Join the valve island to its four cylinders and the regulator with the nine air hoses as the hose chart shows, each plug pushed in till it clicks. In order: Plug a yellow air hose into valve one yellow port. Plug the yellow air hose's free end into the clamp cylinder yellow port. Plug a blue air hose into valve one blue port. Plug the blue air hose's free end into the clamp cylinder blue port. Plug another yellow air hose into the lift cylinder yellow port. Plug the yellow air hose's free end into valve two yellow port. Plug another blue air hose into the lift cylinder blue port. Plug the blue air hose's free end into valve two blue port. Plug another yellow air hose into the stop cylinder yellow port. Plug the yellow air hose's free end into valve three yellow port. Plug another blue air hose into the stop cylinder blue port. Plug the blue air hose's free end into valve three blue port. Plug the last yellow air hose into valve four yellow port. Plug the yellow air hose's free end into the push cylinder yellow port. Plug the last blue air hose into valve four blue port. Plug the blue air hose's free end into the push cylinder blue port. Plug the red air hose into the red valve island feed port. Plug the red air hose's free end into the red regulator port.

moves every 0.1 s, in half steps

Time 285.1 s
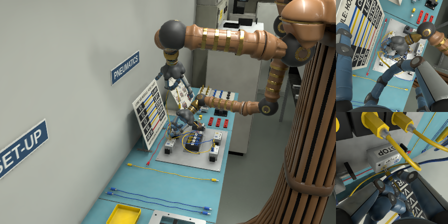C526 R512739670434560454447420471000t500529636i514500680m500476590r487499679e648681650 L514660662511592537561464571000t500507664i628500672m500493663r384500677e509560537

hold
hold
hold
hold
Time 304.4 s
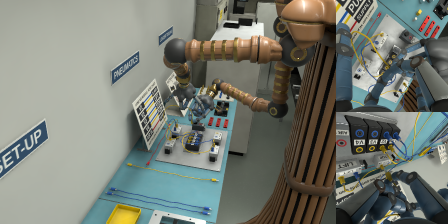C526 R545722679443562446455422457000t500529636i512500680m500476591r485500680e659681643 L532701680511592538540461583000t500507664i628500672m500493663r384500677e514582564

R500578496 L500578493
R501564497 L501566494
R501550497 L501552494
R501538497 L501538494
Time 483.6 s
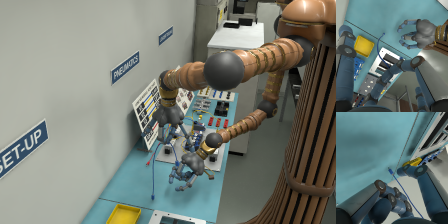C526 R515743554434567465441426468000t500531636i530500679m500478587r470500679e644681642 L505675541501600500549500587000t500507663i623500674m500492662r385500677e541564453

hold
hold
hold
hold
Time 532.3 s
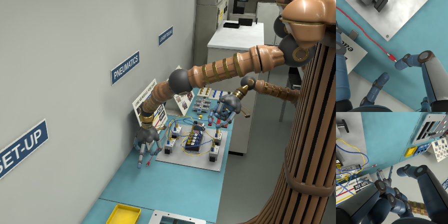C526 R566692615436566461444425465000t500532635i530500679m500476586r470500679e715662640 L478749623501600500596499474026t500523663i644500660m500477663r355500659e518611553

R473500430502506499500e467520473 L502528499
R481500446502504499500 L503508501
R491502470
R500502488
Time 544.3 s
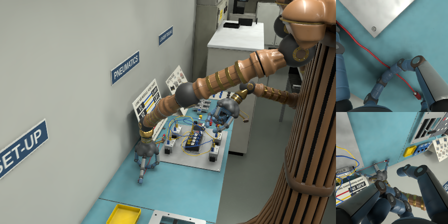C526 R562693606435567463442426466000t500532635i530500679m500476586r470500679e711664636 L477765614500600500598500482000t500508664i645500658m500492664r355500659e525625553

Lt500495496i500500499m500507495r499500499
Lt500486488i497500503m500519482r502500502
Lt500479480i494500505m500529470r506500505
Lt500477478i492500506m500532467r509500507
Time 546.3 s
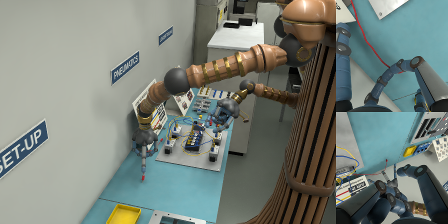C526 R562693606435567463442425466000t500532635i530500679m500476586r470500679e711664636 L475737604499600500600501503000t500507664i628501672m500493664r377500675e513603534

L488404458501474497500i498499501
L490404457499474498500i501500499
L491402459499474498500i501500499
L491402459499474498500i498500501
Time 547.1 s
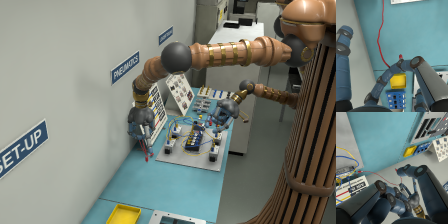C526 R561693606435567463442426466000t500532635i530500679m500476586r470500679e710665636 L473698586500600500590500543000t500507664i621500675m500492664r377500675e511573508

R467528485500506500500 L534452472499470498500i496500501
R451544478500508500500 L544466475499470498500i496500502
R439552474500508500500 L548476479499470498500i496500502
R433556468500508500500 L552482482500470500500
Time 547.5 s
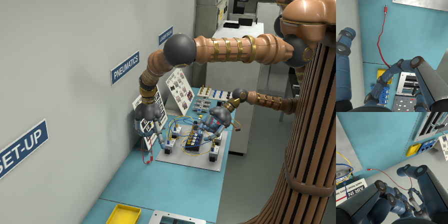C526 R549703600434567467440426470000t500532635i530500679m500476586r470500679e701670635 L482692581500600500578500563000t500507664i617500677m500492664r377500675e513564500

R431558468500510500500 L554484481500470500500
R431560468500510500500 L557482481499472498500
R432560469498510501500 L555482482499472498500
R433562471498510501500 L548486487499474498500
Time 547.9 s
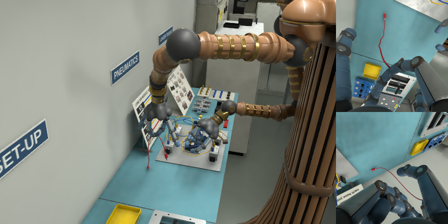C526 R533717593431567472438426475000t500532635i530500679m500476586r470500679e686675634 L494688576500600500562500578000t500507664i616500677m500492664r377500675e515558494

R433564471500508500500 L539486487499480498500
R435568472500506500500 L532484492499484498500
R440570476 L525478494500488500500
R448568481 L515472498500494500500
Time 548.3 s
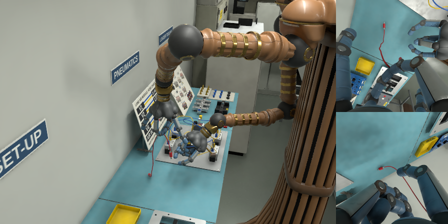C526 R518732587430567474437426477000t500532635i530500679m500476586r470500679e670680636 L499684574500600500553500585000t500507664i616500677m501492664r377500675e517555491

R457564484 L509466499
R467554488 L507466500
R476540491 L506470501
R488520496 L504482502
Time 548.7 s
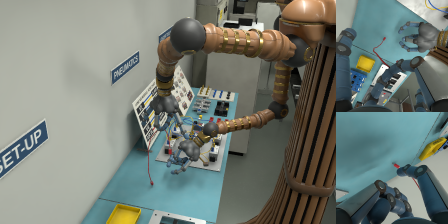C526 R511743585430567474437426477000t500532635i530500679m500476586r470500679e658681639 L500678574500600500553500585000t500507664i616500677m501492664r377500675e518550490

hold
R503498501500502500500 L503498501500498500500
hold
hold
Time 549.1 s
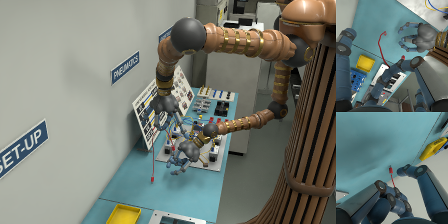C526 R511743585430567475437426477000t500532635i530500679m500476586r470500679e657681639 L500678574500600500552500585000t500507664i616500677m501492664r377500675e518549489

L502498503
hold
R502498503 L503498505
hold
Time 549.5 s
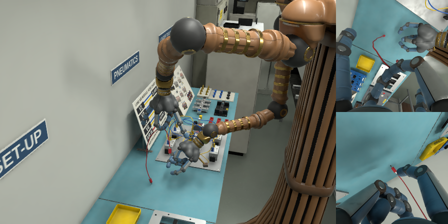C526 R511743585430567475437426477000t500532635i530500679m500476586r470500679e657681639 L500678574500600500552500585000t500507664i616500677m501492664r377500675e518550490

L505498504
hold
hold
hold
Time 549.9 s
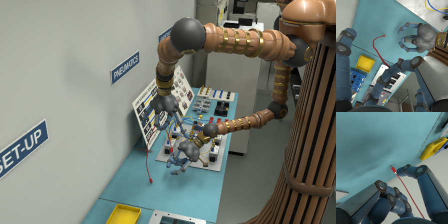C526 R511743585430567475437426477000t500532635i530500679m500476586r470500679e657681639 L500678574500600500552500585000t500507664i616500677m501492664r377500675e518550490

hold
hold
hold
hold
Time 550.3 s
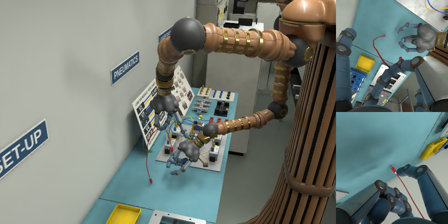C526 R511743585430567475437426477000t500532635i530500679m500476586r470500679e657681639 L500678574500600500552500585000t500507664i616500677m501492664r377500675e518550490

hold
hold
hold
hold
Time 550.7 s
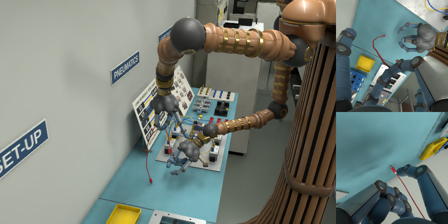C526 R511743585430567475437426477000t500532635i530500679m500476586r470500679e657681639 L500678574500600500552500585000t500507664i616500677m501493664r377500675e518550490

hold
hold
hold
hold
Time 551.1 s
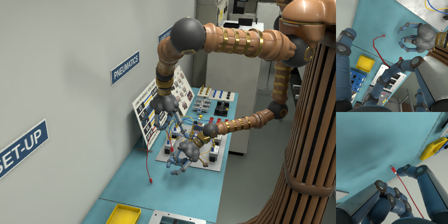C526 R511743585430567475437426477000t500532635i530500679m500476586r470500679e657681639 L500678574500600500552500585000t500507664i616500677m501493664r377500675e518550490

hold
hold
hold
hold
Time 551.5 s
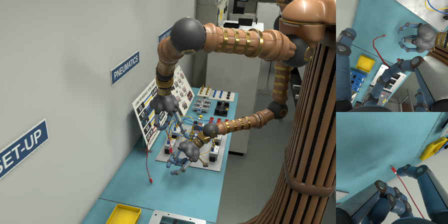C526 R511743585430567475437426477000t500532635i530500679m500476586r470500679e657681639 L500678574500600500552500585000t500507664i616500677m501493664r377500675e518550490

hold
hold
hold
hold
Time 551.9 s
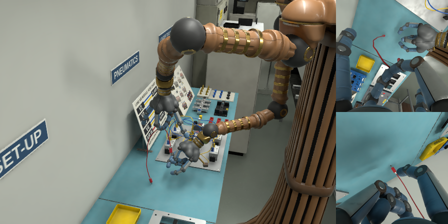C526 R511743585430567475437426477000t500532635i530500679m500476586r470500679e657681639 L500678574500600500552500585000t500507664i616500677m501493664r377500675e518550490

hold
hold
hold
hold
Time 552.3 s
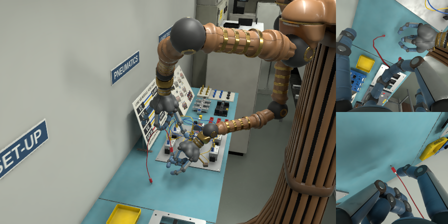C526 R511743585430567475437426477000t500532635i530500679m500476586r470500679e657681639 L500678574500600500552500585000t500507664i616500677m501493664r377500675e518550490

hold
hold
hold
hold
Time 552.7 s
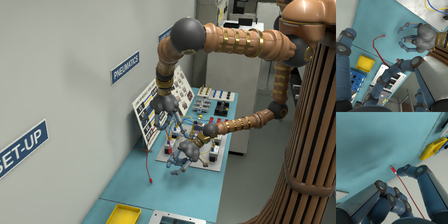C526 R511743585430567475437426477000t500532635i530500679m500476586r470500679e657681639 L500678574500600500552500585000t500507664i616500677m501493664r377500675e518550490

hold
hold
hold
hold
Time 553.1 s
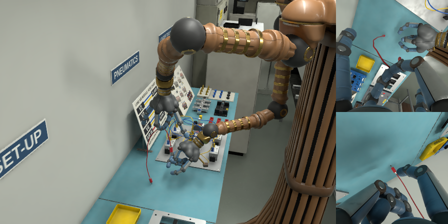C526 R511743585430567475437426477000t500532635i530500679m500476586r470500679e657681639 L500678574500600500552500585000t500507664i616500677m501493664r377500675e518550490

hold
hold
hold
Rm500501515
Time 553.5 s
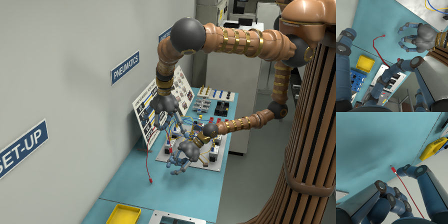C526 R511743585430567475437426477000t500532635i530500679m500476586r470500679e657681639 L500678574500600500552500585000t500507664i616500677m501493664r377500675e518550490

hold
hold
hold
hold
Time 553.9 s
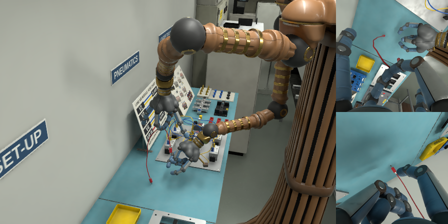C526 R511743585430567475437426477000t500532635i530500679m500476586r470500679e657681639 L500678574500600500552500585000t500507664i616500677m501493664r377500675e518550490

hold
hold
hold
hold
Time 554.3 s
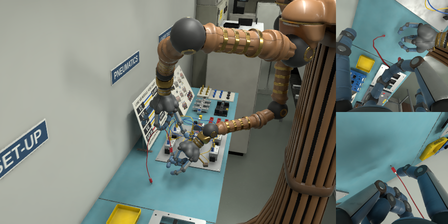C526 R511743585430567475437426477000t500532635i530500679m500476586r470500679e657681639 L500678574500600500552500585000t500507664i616500677m501493664r377500675e518550490

hold
hold
hold
hold
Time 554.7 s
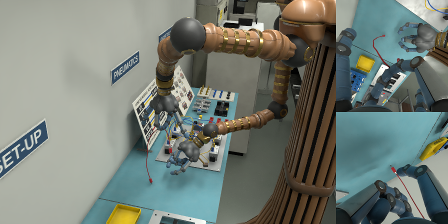C526 R511743585430567475437426477000t500532635i530500679m500476586r470500679e657681639 L500678574500600500552500585000t500507664i616500677m501493664r377500675e518550490

hold
hold
hold
hold
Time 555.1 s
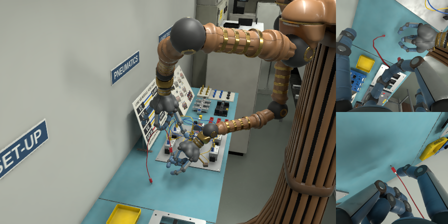C526 R511743585430567475437426477000t500532635i530500679m500476586r470500679e657681639 L500678574500600500552500585000t500507664i616500677m501493664r377500675e518550490

hold
hold
hold
hold
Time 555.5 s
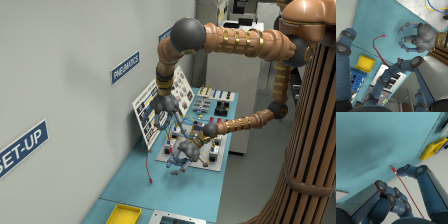C526 R511743585430567475437426477000t500532635i530500679m500476586r470500679e657681639 L500678574500600500552500585000t500507664i616500677m501493664r377500675e518550490

hold
hold
R484506501 L495494503
R465516496499500498500 L486492504
